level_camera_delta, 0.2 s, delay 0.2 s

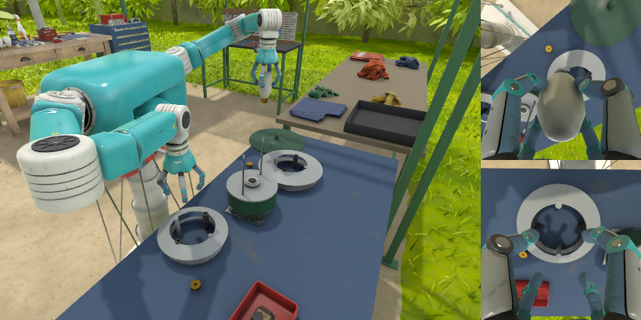R -155 479 593, 2 100 -1, 97 -2 26, 72, tips 0 -43 123, 43 0 123, 0 42 123, -43 0 123. L 98 306 1024, 0 100 0, 35 0 94, 45, tips 0 29 122, 29 0 122, 0 -29 122, -29 0 122. Base. Camera 679, 1 54 84, 100 -1 0

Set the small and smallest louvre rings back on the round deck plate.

R499579499500500500499i500500500m500501500r499500500 L500500500500500500485t501471484i456499470m509542470r534498480 B500500500
